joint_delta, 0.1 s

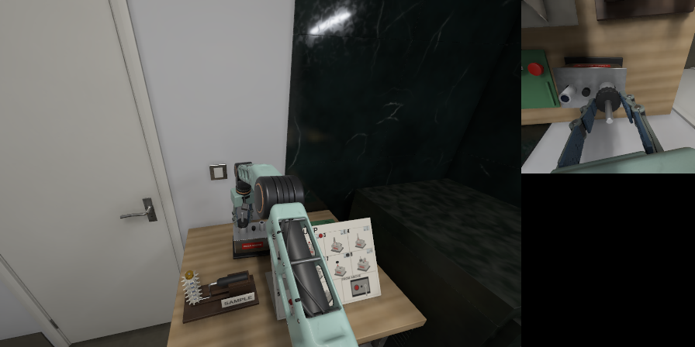R joints 1 56 7 54 -5 61 -7, 735 39 170, 17 3 -99, -20 98 0, 52. Torso joints 445. Base. Camera 10 115 754, 88 -20 -43, -22 -98 0

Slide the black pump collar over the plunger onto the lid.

R488501485504502493547494 B500500500
